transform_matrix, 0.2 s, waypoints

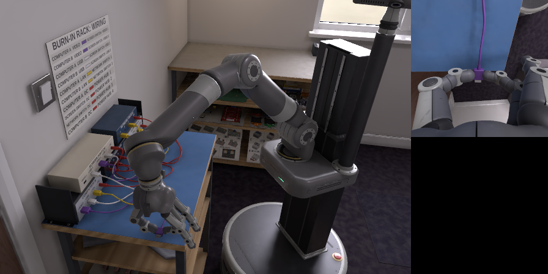R 657 206 29, -9 5 -99, -84 53 11, 15, tips 0 -22 157, 30 97 176, 0 16 159, -30 95 176. Base. Camera 811 855 756, -34 -78 -52, -92 38 3
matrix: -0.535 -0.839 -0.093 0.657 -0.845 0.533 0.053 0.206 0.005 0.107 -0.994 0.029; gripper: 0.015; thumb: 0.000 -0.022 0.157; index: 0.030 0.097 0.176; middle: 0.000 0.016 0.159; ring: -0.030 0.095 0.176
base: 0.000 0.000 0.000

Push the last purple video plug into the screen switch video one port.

matrix: -0.536 -0.840 -0.086 0.664 -0.844 0.533 0.056 0.218 -0.001 0.103 -0.995 0.009; gripper: 0.000; thumb: 0.000 -0.012 0.152; middle: 0.000 0.001 0.152
